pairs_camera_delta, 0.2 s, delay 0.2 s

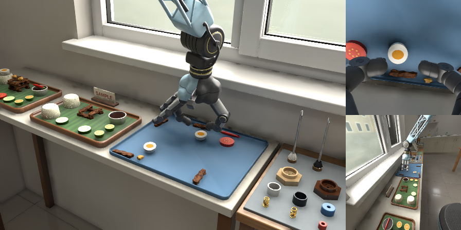R 75 32 1021, 1 80 60, -93 -21 30, 44, tips 0 -35 158, 30 122 159, 0 32 160, -30 124 157. Camera 1336, 2 -89 -45

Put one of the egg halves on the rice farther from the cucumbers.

position x=+8 y=+7 z=+0 rotation rx=-0.4 ry=+0.1 rz=-0.2 grip=-1 thumb thumb_x=+0 thumb_y=+0 thumb_z=+0 index index_x=+0 index_y=+4 index_z=-4 middle middle_x=+0 middle_y=+0 middle_z=+0 ring ring_x=+0 ring_y=+0 ring_z=+0
